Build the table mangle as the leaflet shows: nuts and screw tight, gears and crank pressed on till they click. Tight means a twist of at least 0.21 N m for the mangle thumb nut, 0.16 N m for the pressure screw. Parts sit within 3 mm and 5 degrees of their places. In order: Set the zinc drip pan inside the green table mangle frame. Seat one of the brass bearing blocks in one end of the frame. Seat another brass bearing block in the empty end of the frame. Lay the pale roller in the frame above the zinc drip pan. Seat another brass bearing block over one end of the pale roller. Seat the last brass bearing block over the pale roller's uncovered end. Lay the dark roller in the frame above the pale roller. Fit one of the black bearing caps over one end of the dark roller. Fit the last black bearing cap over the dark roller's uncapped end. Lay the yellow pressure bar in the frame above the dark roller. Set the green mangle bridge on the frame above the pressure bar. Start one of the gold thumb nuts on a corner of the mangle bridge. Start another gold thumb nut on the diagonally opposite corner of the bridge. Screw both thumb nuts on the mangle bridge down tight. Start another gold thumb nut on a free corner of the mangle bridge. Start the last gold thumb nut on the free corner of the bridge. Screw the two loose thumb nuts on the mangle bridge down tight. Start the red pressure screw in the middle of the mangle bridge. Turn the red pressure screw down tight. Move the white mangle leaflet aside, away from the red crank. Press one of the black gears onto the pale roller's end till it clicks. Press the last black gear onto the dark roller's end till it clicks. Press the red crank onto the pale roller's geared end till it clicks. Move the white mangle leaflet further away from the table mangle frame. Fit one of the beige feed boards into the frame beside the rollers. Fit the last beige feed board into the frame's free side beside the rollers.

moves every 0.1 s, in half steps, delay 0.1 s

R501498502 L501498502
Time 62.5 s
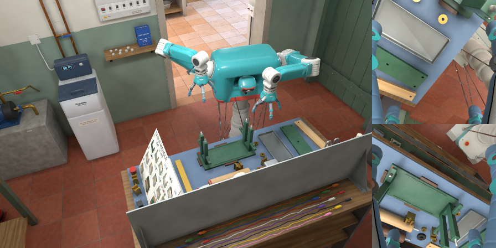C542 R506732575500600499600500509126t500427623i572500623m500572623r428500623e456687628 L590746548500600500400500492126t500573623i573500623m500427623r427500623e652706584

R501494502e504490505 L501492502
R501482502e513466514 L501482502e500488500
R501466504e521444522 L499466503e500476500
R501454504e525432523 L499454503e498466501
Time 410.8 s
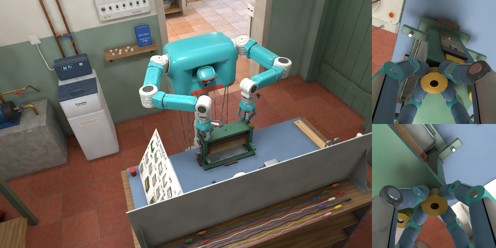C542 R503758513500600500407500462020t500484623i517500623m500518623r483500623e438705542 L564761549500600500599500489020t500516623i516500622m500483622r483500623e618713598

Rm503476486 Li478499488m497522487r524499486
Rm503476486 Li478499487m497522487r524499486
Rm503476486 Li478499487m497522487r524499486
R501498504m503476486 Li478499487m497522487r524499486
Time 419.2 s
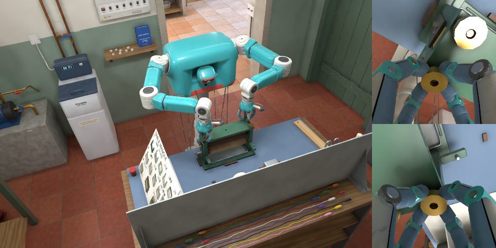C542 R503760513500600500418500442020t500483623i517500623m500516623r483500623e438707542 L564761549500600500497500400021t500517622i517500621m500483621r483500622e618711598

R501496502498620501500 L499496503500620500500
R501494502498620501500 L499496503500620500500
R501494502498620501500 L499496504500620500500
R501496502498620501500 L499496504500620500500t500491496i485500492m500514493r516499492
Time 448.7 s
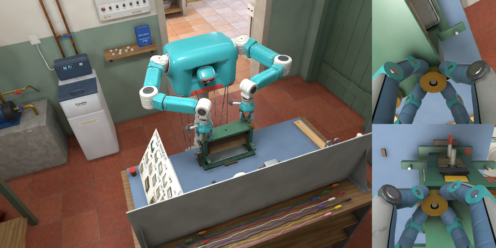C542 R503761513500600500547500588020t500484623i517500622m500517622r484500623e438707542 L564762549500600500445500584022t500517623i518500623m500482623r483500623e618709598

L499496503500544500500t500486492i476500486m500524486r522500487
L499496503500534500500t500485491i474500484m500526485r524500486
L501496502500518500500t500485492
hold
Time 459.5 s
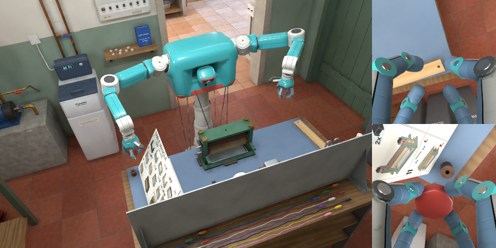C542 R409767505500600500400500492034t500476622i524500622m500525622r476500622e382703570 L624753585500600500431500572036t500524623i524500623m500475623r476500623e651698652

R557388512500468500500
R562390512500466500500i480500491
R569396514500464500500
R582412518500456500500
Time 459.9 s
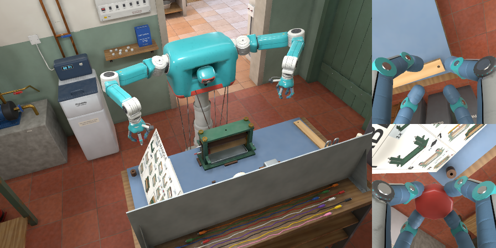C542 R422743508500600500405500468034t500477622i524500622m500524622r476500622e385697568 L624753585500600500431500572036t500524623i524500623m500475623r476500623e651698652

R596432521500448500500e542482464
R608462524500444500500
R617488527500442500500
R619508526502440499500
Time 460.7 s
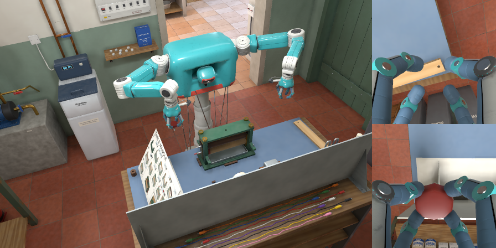C542 R468733516499600500459500409034t500477622i524500622m500524622r476500622e408697550 L624753585500600500431500572036t500524623i524500623m500475623r476500623e651698652

R616526527500440500500
R617524527500440500500
R617524525500440500500
R617526527502440499500
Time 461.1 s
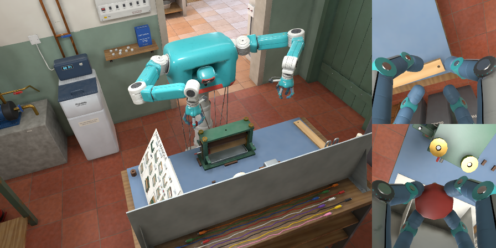C542 R494740522499600500504500400034t500477622i524500622m500524622r476500622e428701543 L624753585500600500431500572036t500524623i524500623m500475623r476500623e651698652

R616526527501440497500
R613526526499442498500
R606522524499446498500
R586518521500456500500
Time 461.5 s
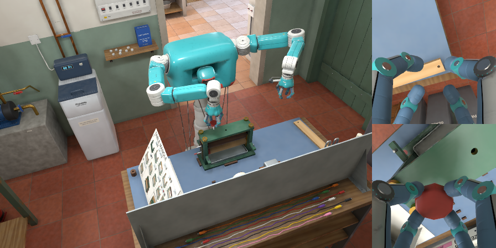C542 R520746527500600500547500412034t500477622i524500622m500524622r476500622e451704542 L624753585500600500431500572036t500524623i524500623m500475623r476500623e651698652

R560512515500468500500
R530504508499484498500
hold
hold
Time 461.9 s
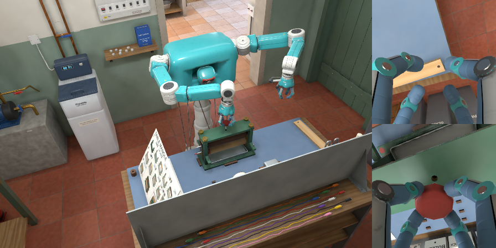C542 R533750530499600500567501425034t500477622i524500622m500524622r476500622e465705545 L624753585500600500431500572036t500524623i524500623m500475623r476500623e651698652

R498496501500500500500
hold
hold
hold
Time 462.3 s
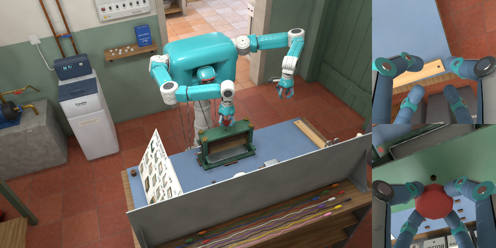C542 R534749529500600500567500426034t500477622i524500622m500524622r476500622e465705545 L624753585500600500431500572036t500524623i524500623m500475623r476500623e651698652

hold
hold
R497498503
hold
R499496503
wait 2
R499506504
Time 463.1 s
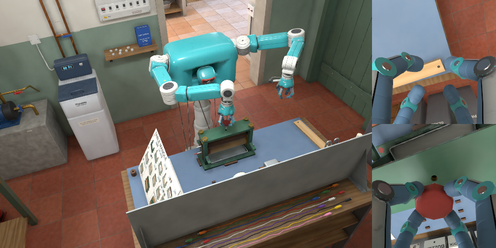C542 R533749530500600500567500426034t500477622i524500622m500524622r476500622e464705545 L624753585500600500431500572036t500524623i524500623m500475623r476500623e651698652

R500512506
R501508504
R501500502
hold
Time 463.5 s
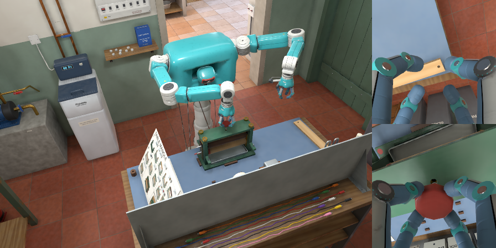C542 R534752530500600500567500426034t500477622i524500622m500524622r476500622e465706545 L624753585500600500431500572036t500524623i524500623m500475623r476500623e651698652

hold
R499498503
R499502503
R499504503
R498504501
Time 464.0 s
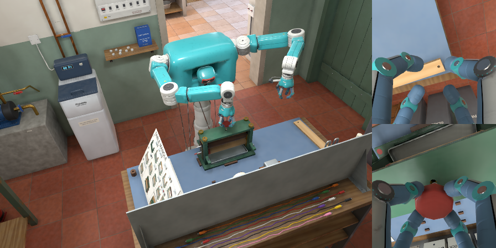C542 R534752530500600500567500426034t500477622i524500622m500524622r476500622e464706545 L624753585500600500431500572036t500524623i524500623m500475623r476500623e651698652

R500504500
R501504502i480499491m499478490r522499490
R501502502
R501502502
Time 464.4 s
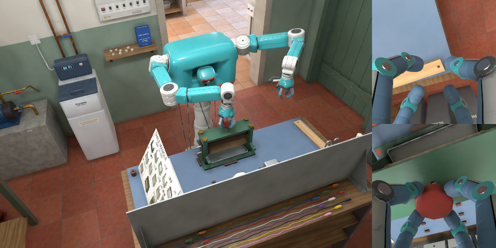C542 R534754530500600500567500426034t500477622i524500622m500524622r476500622e464707545 L624753585500600500431500572036t500524623i524500623m500475623r476500623e651698652

R501502502
hold
hold
Ri480499491m499478490r522499490
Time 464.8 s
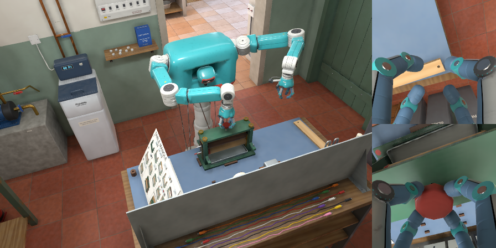C542 R534755530500600500567500426034t500477622i524500622m500524622r476500622e465707545 L624753585500600500431500572036t500524623i524500623m500475623r476500623e651698652

Ri480499491m499478490r522499490
R498500501i480499491m499478490r522499490
R498508501i480499491m499478490r522499490
R501512502i480499491m499478490r522499490
R501510502i480499491m499478490r522499490
Ri480499491m499478490r522499490
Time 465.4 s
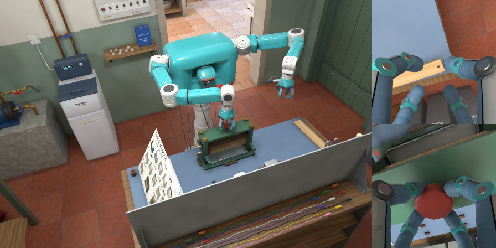C542 R534757530500600500567500426034t500477622i524500622m500524622r476500622e464708545 L624753585500600500431500572036t500524623i524500623m500475623r476500623e651698652

R501500502i480499491m499478490r522499490
Ri481499491r522499490
Ri481499491r522499490
Ri481498491m499479490r522498489
R502498499500526500500i481498491m499479490r522498489
R502498499498572501500i481498491m499479491r522498490
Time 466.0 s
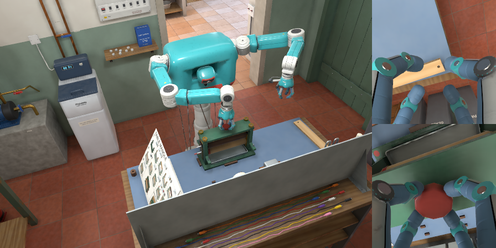C542 R533757530500600500567500426034t500476622i523500622m500524622r476500623e464709545 L624753585500600500431500572036t500524623i524500623m500475623r476500623e651698652

R502498499498606501500i481498491m499479491r522498490
R501498497498618501500i481498491m499479491r522498490
R499498498498620501500i481498491m499479490r522498489
R500498500498620501500i481498491m499479490r522498489
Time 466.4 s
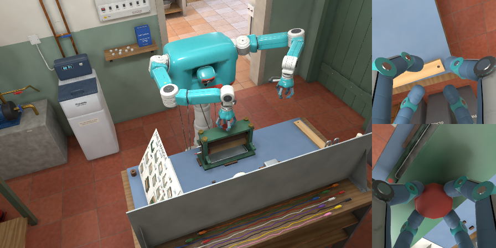C542 R533757530500600500507500400034t500476622i523500622m500524622r476500623e464709545 L624753585500600500431500572036t500524623i524500623m500475623r476500623e651698652

R500498500498620501500i481498491m499479490r522498489
R500498500498620501500i481498491m499479490r522498489
R500498500498620501500i481498491m499479490r522498489
R500498500498620501500i481498491m499479490r522498489
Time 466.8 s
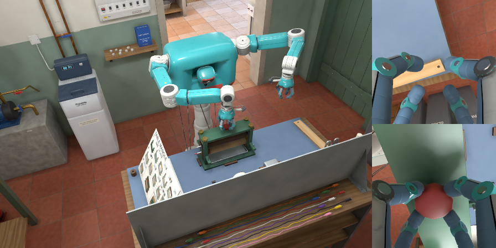C542 R533757530500600500427500432034t500476622i523500622m500524622r476500623e464709545 L624753585500600500431500572036t500524623i524500623m500475623r476500623e651698652

R500498500497620499500i481498491m499479490r522498489
R500498500497618499500i481498491m499479490r522498489e500512500
R500498500500618500500i481498491m499479490r522498489
R500498500500620500500i481498491m499479490r522498489
